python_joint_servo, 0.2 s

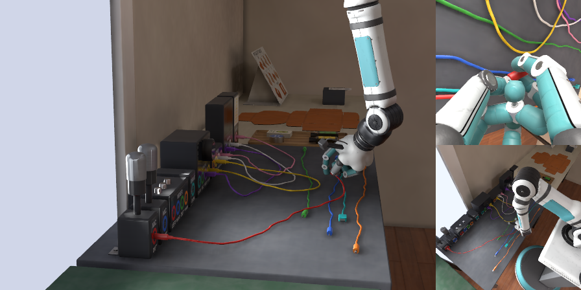R joints -13 58 136 51 -51 87, 432 -67 49, 46 -52 -72, -57 -80 21, 17, tips 0 13 126, 19 -6 149, 11 15 147, 14 -10 105, 22 8 81. Torso joints 813. Base. Camera 407 1730 519, 18 -96 -21, -98 -19 0
arm.servo_j([-0.235, 1.012, 2.365, 0.898, -0.891, 1.527])
arm.gripper.move(0.017)
arm.move_thumb(0.000, 0.013, 0.126)
arm.move_index(0.019, -0.006, 0.149)
arm.move_middle(0.011, 0.015, 0.147)
arm.move_ring(0.014, -0.010, 0.105)
arm.move_little(0.022, 0.008, 0.081)
torso.move(0.813)
base.move(0.000, 0.000, 0.000)

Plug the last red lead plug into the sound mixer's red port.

arm.servo_j([-0.184, 1.009, 2.386, 0.708, -0.941, 1.495])
arm.gripper.move(0.025)
arm.move_thumb(0.000, 0.027, 0.101)
arm.move_index(0.013, 0.006, 0.144)
arm.move_middle(0.012, 0.001, 0.142)
arm.move_ring(0.012, -0.017, 0.094)
arm.move_little(0.020, 0.007, 0.094)
